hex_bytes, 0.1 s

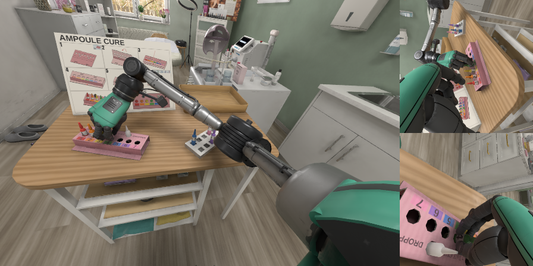R -249 328 337, -37 91 16, -32 4 -95, 8, tips 15 35 124, 24 57 126, 5 60 125, -10 43 56, -22 41 51. L -485 191 133, -11 78 62, -98 1 -18, 61, tips 15 5 124, 15 -99 126, 6 -44 74, -10 -40 66, -21 -39 60. Base. Head -30 28. Camera 1199, 8 65 76, 99 -12 0

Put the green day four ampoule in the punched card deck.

800800800800800800FFF8027D581180281180680081680C8008008008008008008008008008008008005C6800800800800800800800800800800800800800800800800800800800800
